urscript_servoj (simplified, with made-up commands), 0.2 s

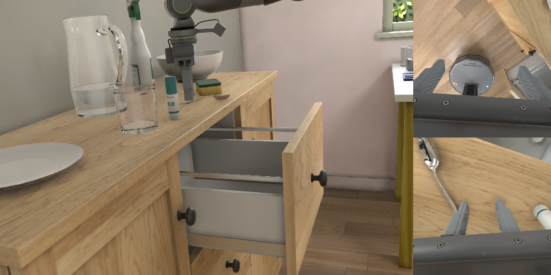R joints 3 53 76 54 -85 12, 401 -585 279, 0 1 -100, 38 92 1, 40. L joints 66 -19 54 -1 -116 30, 609 -65 498, 0 0 -100, 0 -100 0, 110. Torso joints 858. Camera 725 379 462, -33 -90 -28, -92 37 -9
right: servoj([0.0580, 0.9318, 1.3289, 0.9389, -1.4783, 0.2105])
right: rq_move(163)
left: servoj([1.1454, -0.3310, 0.9474, -0.0135, -2.0267, 0.5195])
left: rq_move(0)
set_torso([0.858])

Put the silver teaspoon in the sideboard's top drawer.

right: servoj([0.0509, 0.9380, 1.3270, 0.9389, -1.4707, 0.1893])
left: servoj([1.1469, -0.3307, 0.9445, -0.0125, -2.0252, 0.5199])
